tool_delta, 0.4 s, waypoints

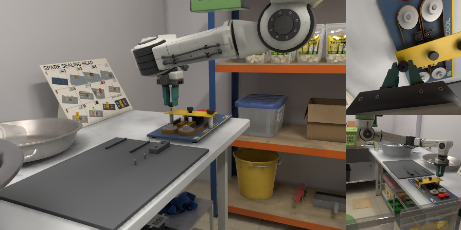R -17 245 1266, 0 100 0, 83 0 -56, 28. Base. Camera 348, -1 23 97, 100 4 0

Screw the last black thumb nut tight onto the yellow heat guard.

R500500504500500500491 B500500500
